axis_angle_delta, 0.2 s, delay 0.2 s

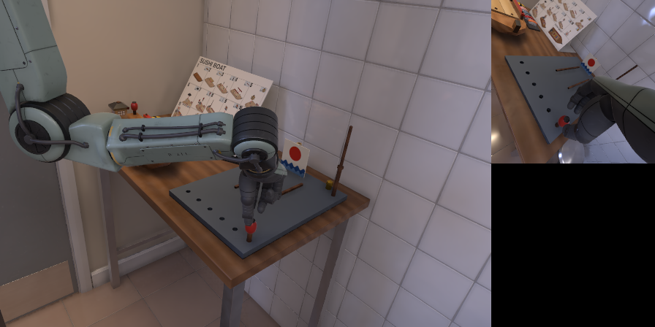R 511 -107 943, 0 0 -100, 67 74 0, 35, tips 19 29 149, 31 83 150, 8 83 150, -13 48 80. Base. Camera 230 -644 1372, 37 80 -46, 92 -37 10

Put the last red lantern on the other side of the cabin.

position: 0.1 0.0 -2.7; gripper: 3.5; thumb: 0.0 0.0 0.0; index: 0.0 0.0 0.0; middle: 0.0 0.0 0.0; ring: 0.0 0.0 -0.1
base: 0.0 0.0 0.0
